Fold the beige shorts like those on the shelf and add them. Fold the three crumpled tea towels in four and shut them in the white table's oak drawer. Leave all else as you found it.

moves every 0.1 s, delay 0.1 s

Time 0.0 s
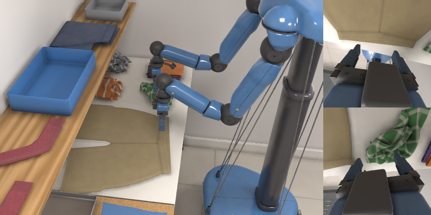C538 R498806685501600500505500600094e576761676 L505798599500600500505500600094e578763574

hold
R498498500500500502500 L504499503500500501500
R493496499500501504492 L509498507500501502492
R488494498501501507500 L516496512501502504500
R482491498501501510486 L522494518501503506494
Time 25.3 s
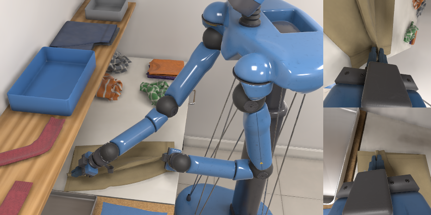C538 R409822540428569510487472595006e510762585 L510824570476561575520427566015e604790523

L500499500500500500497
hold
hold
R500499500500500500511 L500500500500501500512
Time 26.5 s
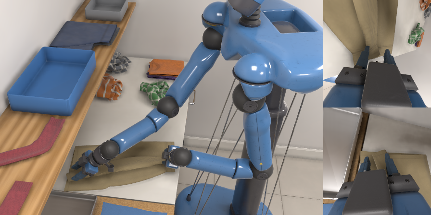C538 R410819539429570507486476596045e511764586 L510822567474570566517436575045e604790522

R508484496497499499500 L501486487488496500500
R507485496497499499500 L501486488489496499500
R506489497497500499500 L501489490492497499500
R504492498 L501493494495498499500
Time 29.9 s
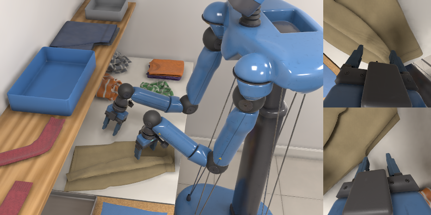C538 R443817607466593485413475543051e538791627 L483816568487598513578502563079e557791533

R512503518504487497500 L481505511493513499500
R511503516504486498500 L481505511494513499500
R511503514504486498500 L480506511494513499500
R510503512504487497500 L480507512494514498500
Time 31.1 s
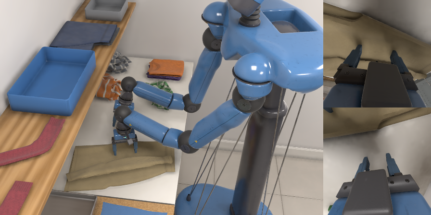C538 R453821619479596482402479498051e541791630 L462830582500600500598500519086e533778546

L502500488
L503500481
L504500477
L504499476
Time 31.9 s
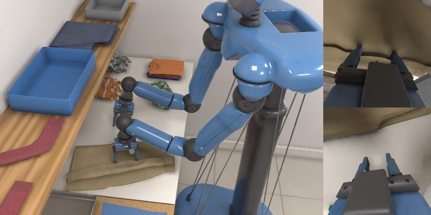C538 R453821619479596482402479499051e541791630 L464831567500600500598500519086e538783539

R500500500 L500500500500500500509
hold
hold
hold
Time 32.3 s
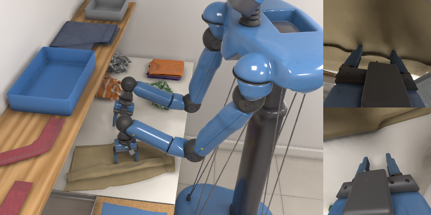C538 R453821619479596482402479499051e541791630 L464831567500600500598500519082e539783539

hold
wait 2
L501499497
L502499492
L502500486
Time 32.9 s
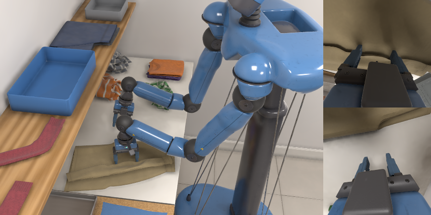C538 R453821619479596482402479499051e541791630 L464830566500600500598500519085e539783539

L503500482
L504500480
L504499478
L504500477
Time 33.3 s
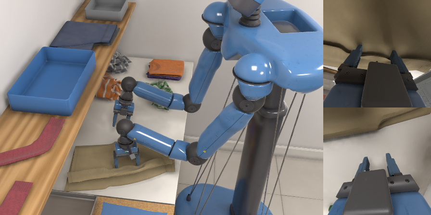C538 R453821619479596482402479499051e541791630 L466830558500600500598500519085e542785534

L504500478
L504499480
L503499481
L502500485
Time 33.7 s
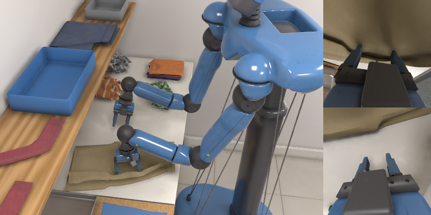C538 R453821619479596482402479499051e541791630 L467830549500600500598500519085e544787532

L502500490
L501500495
hold
hold
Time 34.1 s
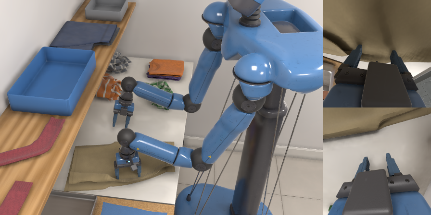C538 R453821619479596482402479499051e541791630 L468830545500600500598500519085e545787530

L506500499499499500500
L513500498499498500500
L519500496500496500500
L521499494500495500500
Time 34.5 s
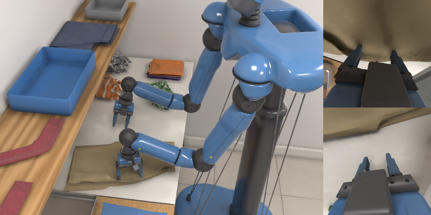C538 R453821619479596482402479499051e541791630 L471830544500600499598500521085e550789529

L517499493500495500500
L511498492500495500500
L503490490
L495481489
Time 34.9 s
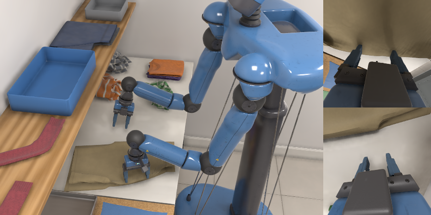C538 R453821619479596482402479499051e541791630 L478830541500600500596501528085e554790528

L487482495500502500500
L481488503500506499500
L470493512500509499500
L461495518500510500500
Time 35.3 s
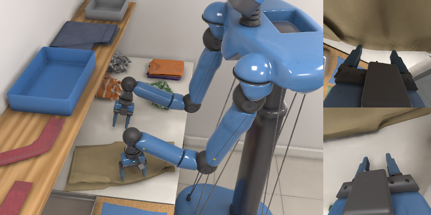C538 R453821619479596482402479499051e541791630 L471823540500600500597500523085e544787529

L456496522500510501500
L454497523500510501500
L455498522500508500500
L457500520500506500500
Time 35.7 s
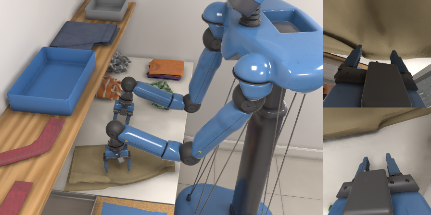C538 R453821619479596482402479499051e541791630 L454822548500600500600500510085e531780533

L460504519500504501500
L461508519
L466511516
L474512512
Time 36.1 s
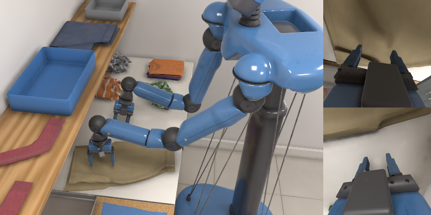C538 R453821619479596482402479499051e541791630 L434824558501600499600500503085e510760540

L486512506
L495511500
L499509497
L500506496
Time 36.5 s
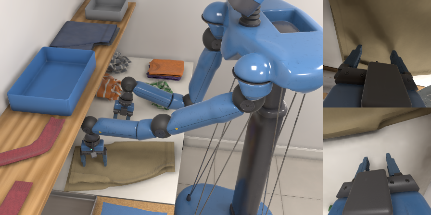C538 R453821619479596482402479499051e541791630 L429829560500600499600500503085e505753542

hold
hold
L500500500
hold
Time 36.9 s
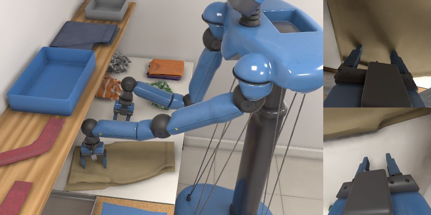C538 R453821619479596482402479499051e541791630 L429830559500600499600500503085e505753541

hold
L500500497
L500500493
L500500487
L500500482
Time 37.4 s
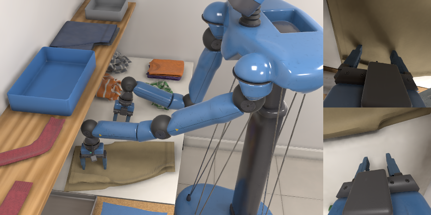C538 R453821619479596482402479499051e541791630 L429830557500600499600500503085e505753541

L500499479
L499499478
L500500477
L500500477
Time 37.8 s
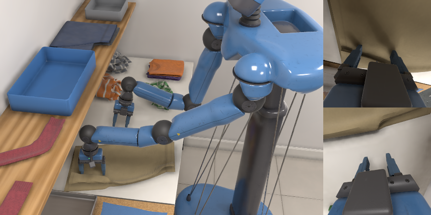C538 R453821619479596482402479499051e541791630 L429830548500600500600500503085e506756536

L500500476
L500500477
L500499477
L501499477
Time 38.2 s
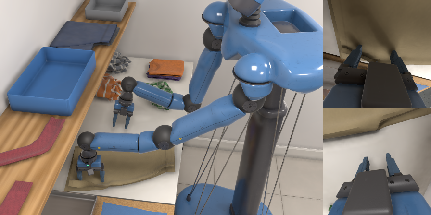C538 R453821619479596482402479499051e541791630 L428830538500600500600500503085e507758531

L501499478
L501498480
L501498484
L501499488
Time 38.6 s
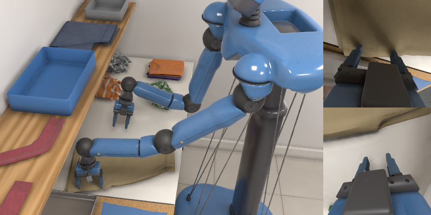C538 R453821619479596482402479499051e541791630 L429830527500600500600500503085e508760526

L501499494
hold
L500500500
hold
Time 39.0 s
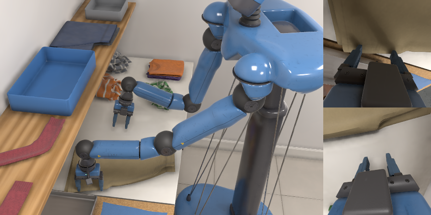C538 R453821619479596482402479499051e541791630 L429830526500600500600500503085e508760525

L500499500500500500497
R500500496501500499500 L501495500500500500496
R500500490502500498500 L503490500500501500490
R499499483504500497500 L507487502500502500500
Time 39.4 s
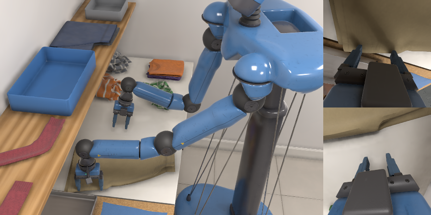C538 R453821618480596483402480498051e540791630 L429828526500600499600500503078e508761525

R499499477505501495500 L511486503500502500492
R499500471506501493500 L521489508
R499501468506501492500 L531494515500501499488
R499502469506501492500 L537497519
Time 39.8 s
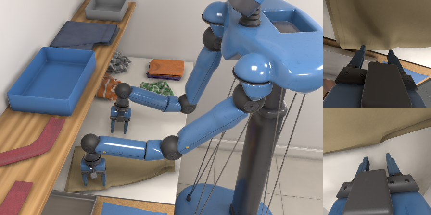C538 R452821607489599491401488498051e535790626 L436823528499600499600501501060e515767526

R499503473506501492500 L537499519
R499509479505501494500 L530506516
R500516485503501497500 L519515511
R500518492501500498500 L509518506
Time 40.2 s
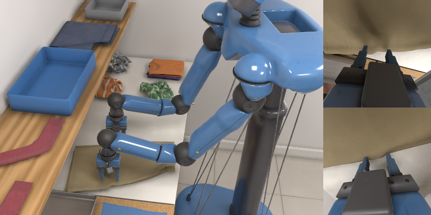C538 R451826595499600500400499500051e526786619 L451826536500600499600500500055e529779529

R500516497 L504517502501500500497
R500512499 L501512501
R501508500 L501508500
R500505500 L500504500
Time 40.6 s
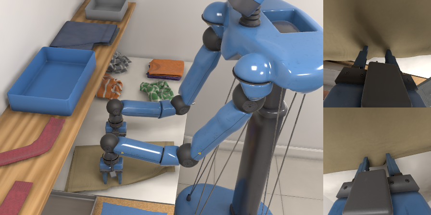C538 R451831595500600500400500499051e527786619 L452831537500600500600500500052e531780529

hold
R500503500 L500502500
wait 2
R500503500500500501490 L500501500500500500490
R500503500500500501490 L500502500
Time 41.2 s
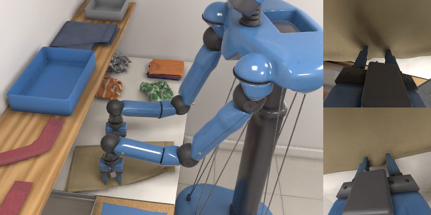C538 R451831595500600500400500499051e526786619 L452831537500600500600500500052e531780529

R500503500499500500490
hold
R500503500
R500503500500500501500
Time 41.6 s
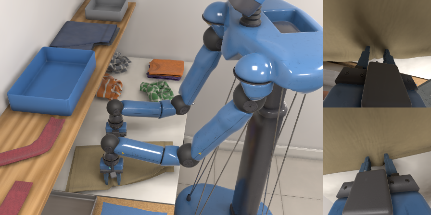C538 R451831595500600499400500499041e526786619 L452832537499600500600501500042e531780529

hold
R500503500500500500490 L500502500500500499490
R500503500500500500490 L500503500500500499490
R499503500500500500490 L500503500500500500490
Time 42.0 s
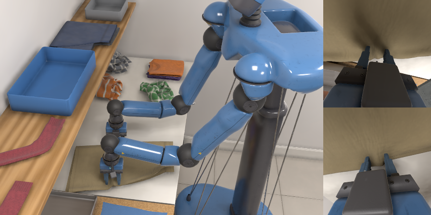C538 R451831595500600500400500499041e527786619 L452832537500600500600500500042e531780529

hold
hold
hold
R500503500499500501490 L500503499499500499490
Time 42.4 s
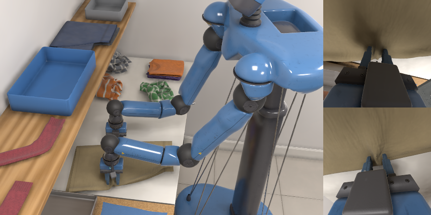C538 R451831595500600500400500499031e526786619 L452832537499600500600501500033e531780529

R500503500500500501490 L500503499499500499490
R500502501500500500503 L500503500500500500500
hold
hold
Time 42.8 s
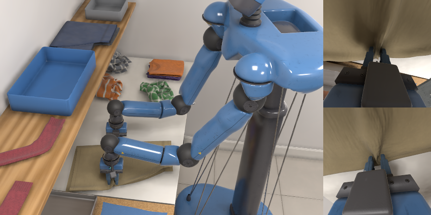C538 R452831595500600499400500499022e527786619 L452832537500600500600500500023e531780529

R499503500500500500490 L500503500500500500490
L500503500500500500490
L500503500500500499490
hold
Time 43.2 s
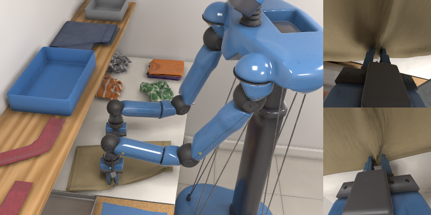C538 R451831594500600499400500499016e527786619 L452832537500600500600500500014e531780529

R500503501
hold
hold
R500503501500500500492 L499503499500499500493
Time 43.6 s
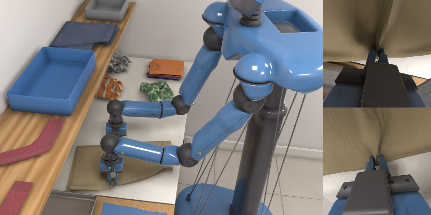C538 R451831595500600499400500499016e527786619 L452832537500600500600500500014e531780529

R500503501500500500492 L499503499500499500493
R500503501500500500492 L500504500499500500495
L500504500499500500495
R500503501500500500493 L500503499500500500495
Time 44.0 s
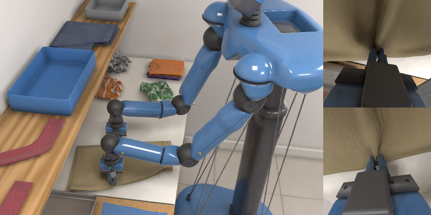C538 R451831595499600499400499499010e527786619 L452832537500600500600500501011e531780529

R501503500500500500495
hold
R501504501
hold
hold
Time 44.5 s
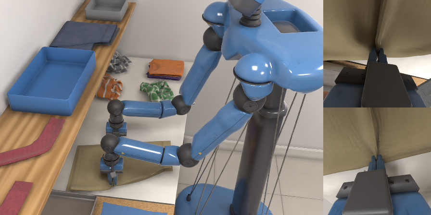C538 R451831594499600499400499499005e527786619 L452832537500600500600500501010e531780529

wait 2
R502500501501500500500 L500500500500500501500
R503495501501500501500 L502495499500500503500
R505488500501500503490 L504488499500500505500
R507482500501500505500 L507482499499500506500
R509479500500500507500 L509479500499500507500
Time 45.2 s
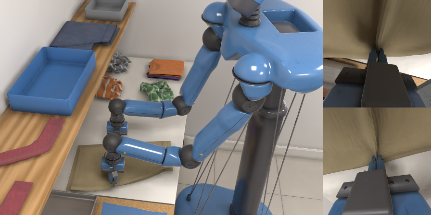C538 R452828594495600500400495499005e530788619 L453828536494600500600506501010e536783528

R510478500500500508500 L510478500500500508500
R510478500500500509500 L510479500500500509500
R510479500500500510500 L510480499500500509500
R511481500500500509500 L510481499500500509500
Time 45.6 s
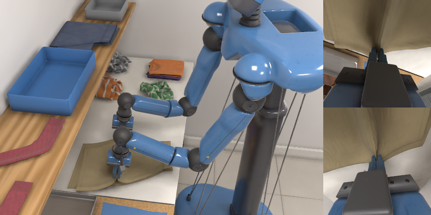C538 R456819594484599500401484499004e536790621 L457820536483599500599517501010e542786528

R511483500500500508500 L510482500500500508500
R508487500500500506500 L509487500499500506500
R506491500500500505500 L507491500499500505500
R503495500
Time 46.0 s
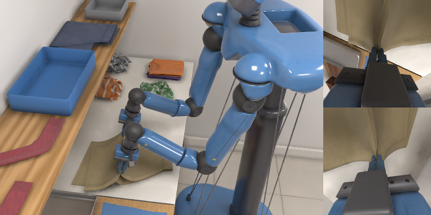C538 R461812594472596500404472499004e543791622 L461812536471596500596529501010e550789527

hold
hold
hold
hold
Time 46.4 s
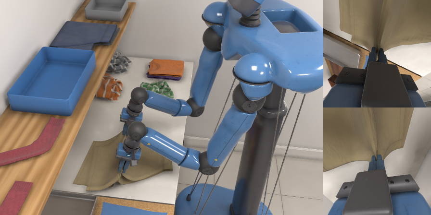C538 R461811594470595500405470499004e544792623 L462811536469595499595531501010e551790527

hold
R499502500500500499500 L499502500500500498500
R498506500500500496500 L498505500500500496500
R496509500500500493500 L496509501501500493500
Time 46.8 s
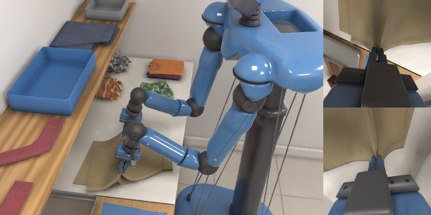C538 R461812594472596500404472499004e544792622 L461812536471596499596529501010e551789527

R495512500501500491500 L495513501501500491500
R494514499501500490500 L495515501500500489500
R494515499500500490500 L495515502500500489500
R494514499500500490500 L495514502500500489500
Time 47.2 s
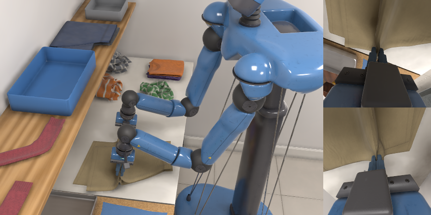C538 R458818594487599501401487499004e535789620 L459819537487599500599513501010e542786528

R495512499500500491500 L495513502501500490500
R496509500500500493500 L496510501501500493500
R497506500500500495500 L498506501500500495500
R499503500500500497500
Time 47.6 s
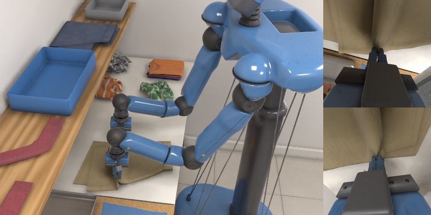C538 R456822594498600500400499499004e530787619 L457823537500600500600500501010e535782529

L500500500
hold
hold
L500500500500500500506
hold
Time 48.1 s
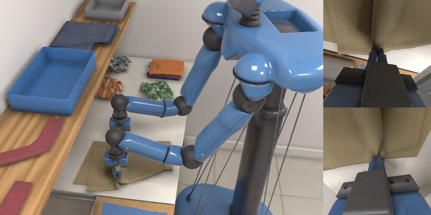C538 R456823594499600500400499499004e529787619 L457823537500600500600500501010e535782529

L500500501500500500512
L501501501
L501502501500500500517
L501502501
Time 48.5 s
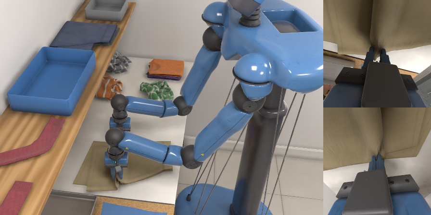C538 R456823594499600500400499499004e529787619 L457824538500600500600500501022e535782529

L501503502500500500520
L501505503
L501506504500500500517
L501506505
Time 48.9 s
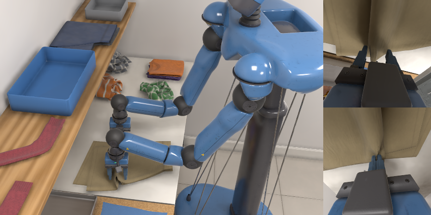C538 R456823594499600500400499499004e529787619 L458825538500600500600500501056e535783529

L501506504
L501507502
L501508501
L501508501
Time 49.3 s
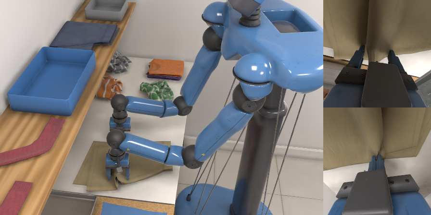C538 R456823594499600500400499499004e529787619 L458828540500600500600500501070e536783530

L501507501
L501505501
L500504500
L500503500
